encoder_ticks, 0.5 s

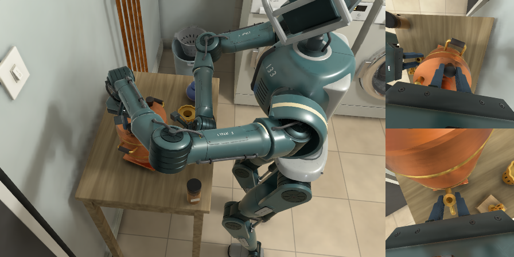R joints 78 -15 -107 87 -131 91 118, 391 137 109, 54 -8 -84, -15 -99 0, 27. L joints 105 36 -108 88 103 -82 -43, 513 184 243, 0 0 -100, 100 -3 0, 27. Torso joints 443. Base. Camera 160 772 1074, 15 -60 -79, -96 -26 2
2934,1879,830,3043,555,3078,3385,27,3248,2457,814,3050,3219,1120,1562,27,443,0,0,2048

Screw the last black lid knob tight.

2934,1879,830,3043,555,3078,3385,23,3218,2464,851,3051,3191,1105,997,23,443,0,0,2048
